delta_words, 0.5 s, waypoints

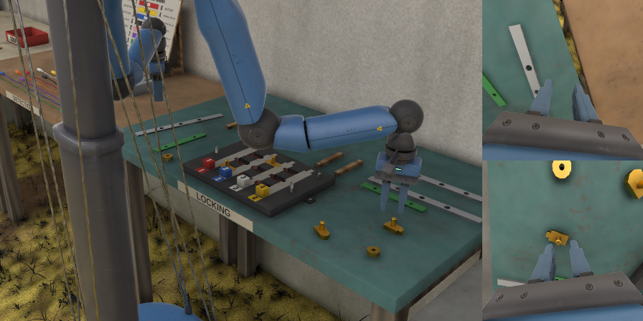R 355 703 1182, -1 100 1, -95 -1 33, 28. L -279 678 1859, 0 100 0, -20 0 98, 37. Base. Camera 769, 0 44 90, 100 0 0

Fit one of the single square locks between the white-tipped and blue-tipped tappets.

R right 6 down 11 near 6 cw 1 L right 0 B500500500
